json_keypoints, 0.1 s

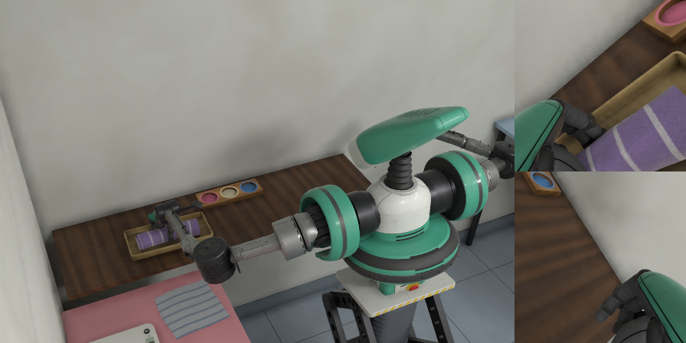R 487 -229 139, 1 0 -100, 86 52 1, 18, tips 15 24 125, 15 70 126, 7 43 74, -10 40 66, -21 39 60. L 528 520 21, 0 0 -100, -100 2 0, 32, tips 15 -16 124, 25 -62 126, 7 -62 126, -10 -43 56, -22 -42 51. Base. Camera -933 825 1403, 73 -32 -61, -39 -92 0
{"right": {"points": [485.8, -229.5, 259.1, 470.4, -239.1, 138.9, 502.9, -219.6, 139.2], "thumb": [14.8, 23.7, 124.8], "index": [15.2, 69.9, 125.5], "middle": [6.6, 43.3, 73.7], "ring": [-9.9, 40.5, 66.1], "little": [-21.5, 38.8, 59.8]}, "left": {"points": [527.6, 519.5, 141.1, 502.2, 520.4, 21.0, 553.7, 519.5, 21.1], "thumb": [14.6, -15.5, 123.7], "index": [24.6, -61.9, 125.6], "middle": [7.0, -62.2, 126.0], "ring": [-9.8, -43.3, 55.5], "little": [-22.1, -42.1, 50.7]}, "base": [0.0, 0.0, 0.000]}

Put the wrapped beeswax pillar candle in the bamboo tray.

{"right": {"points": [485.5, -229.5, 259.2, 470.1, -239.0, 139.1, 502.5, -219.6, 139.4], "thumb": [15.1, 24.2, 124.2], "index": [15.0, 70.1, 125.8], "middle": [6.5, 43.1, 73.9], "ring": [-9.9, 40.5, 66.3], "little": [-20.9, 38.9, 59.2]}, "left": {"points": [527.9, 519.6, 139.7, 509.6, 520.3, 19.7, 546.6, 519.7, 19.7], "thumb": [17.6, -46.3, 116.7], "index": [21.4, -45.2, 119.6], "middle": [5.5, -45.6, 118.7], "ring": [-9.9, -43.5, 55.3], "little": [-21.7, -42.0, 51.0]}, "base": [0.0, 0.2, 0.000]}
